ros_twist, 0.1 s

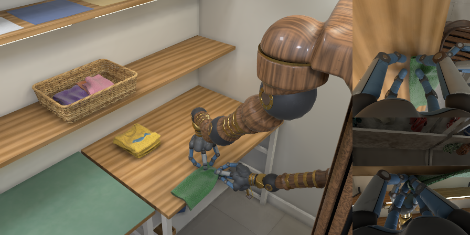R 526 -114 24, 94 14 -31, 12 73 67, 16, tips 0 -25 176, 10 -5 183, -4 11 179, -12 -3 178. L 627 -127 23, -14 0 -99, -69 -71 10, 42, tips 0 31 179, 31 0 179, 0 -31 179, -31 0 178. Base. Camera -221 910 1196, 59 -59 -55, -72 -70 -3

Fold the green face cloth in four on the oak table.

right_twist: {linear: {x: 0.000, y: 0.000, z: 0.000}, angular: {x: 0.00, y: 0.00, z: 0.00}}
right_gripper: {position: 0.001}
right_thumb: {thumb_x: 0.000, thumb_y: 0.000, thumb_z: 0.000}
right_index: {index_x: 0.000, index_y: 0.000, index_z: 0.000}
right_middle: {middle_x: 0.000, middle_y: 0.000, middle_z: 0.000}
right_ring: {ring_x: 0.000, ring_y: 0.000, ring_z: 0.000}
left_twist: {linear: {x: -0.009, y: 0.003, z: 0.006}, angular: {x: 0.00, y: 0.00, z: 0.00}}
left_gripper: {position: 0.034}
left_thumb: {thumb_x: 0.000, thumb_y: -0.013, thumb_z: 0.000}
left_index: {index_x: 0.000, index_y: 0.000, index_z: 0.000}
left_middle: {middle_x: 0.000, middle_y: 0.019, middle_z: 0.001}
left_ring: {ring_x: 0.000, ring_y: 0.000, ring_z: 0.000}
cmd_vel: {linear: {x: 0.000, y: 0.000}, angular: {z: 0.00}}
